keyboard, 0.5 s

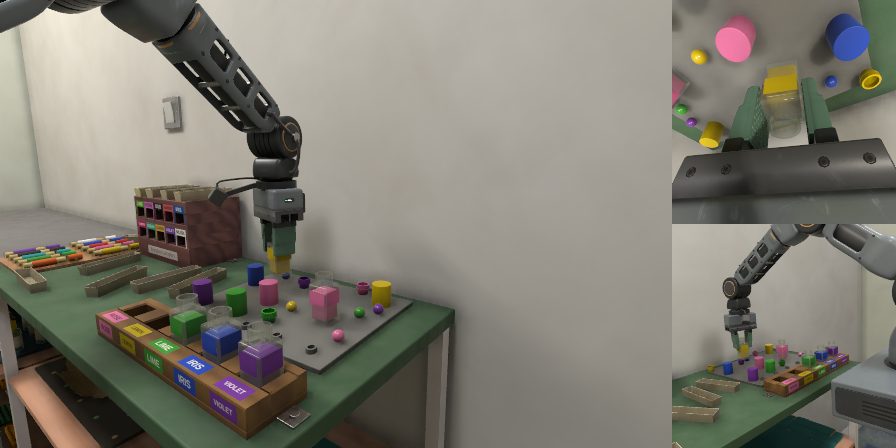R -103 157 664, 0 100 0, -55 0 84, 33. Base. Camera 250, 0 18 98, 100 1 0

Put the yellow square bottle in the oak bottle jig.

> a61 r21 s83 q9 x33
